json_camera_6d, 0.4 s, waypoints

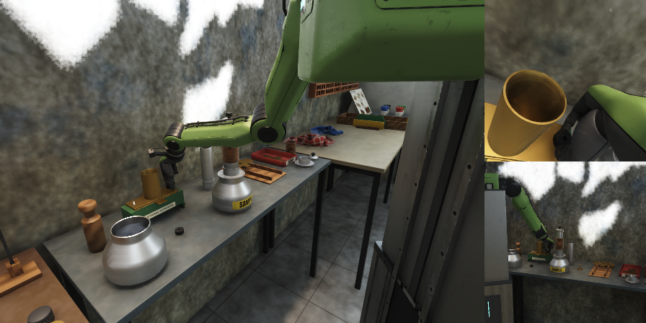R -261 82 900, 2 94 35, -54 -28 80, 9, tips 13 30 124, 16 65 125, 7 44 66, -10 41 58. Base. Camera 480, -2 -94 -34
{"arm": {"position": [-0.261, 0.082, 0.900], "rotation": [-0.844, 0.204, -0.496, -0.536, -0.281, 0.797], "gripper": 0.009, "thumb": [0.013, 0.030, 0.124], "index": [0.016, 0.065, 0.125], "middle": [0.007, 0.044, 0.066], "ring": [-0.010, 0.041, 0.058]}, "base": [0.000, 0.000, 0.000]}

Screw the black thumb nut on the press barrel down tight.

{"arm": {"position": [-0.258, 0.081, 0.901], "rotation": [-0.929, -0.143, -0.341, -0.281, -0.326, 0.902], "gripper": 0.000, "thumb": [0.019, 0.061, 0.111], "index": [0.021, 0.035, 0.112], "middle": [0.007, 0.044, 0.063], "ring": [-0.010, 0.042, 0.057]}, "base": [0.000, 0.000, 0.000]}
